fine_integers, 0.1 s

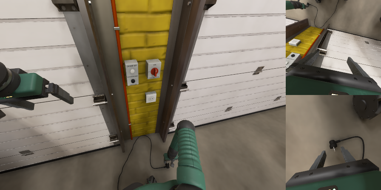R 300 -415 91, 0 0 -100, 41 91 0, 58. L 479 109 942, 48 -13 -87, 26 97 0, 110. Base. Head -29 40. Camera 106 -42 1193, 67 -36 -65, -48 -88 0
29958,-41524,9149,6548,30709,-16,5827,47920,10920,94221,3424,26000,-873,11000,0,0,0,-4988,7008

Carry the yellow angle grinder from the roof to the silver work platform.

30418,-41324,10772,6399,30668,-42,9827,47915,10916,94222,3422,25998,-879,11000,-1,0,-3,-4991,7011
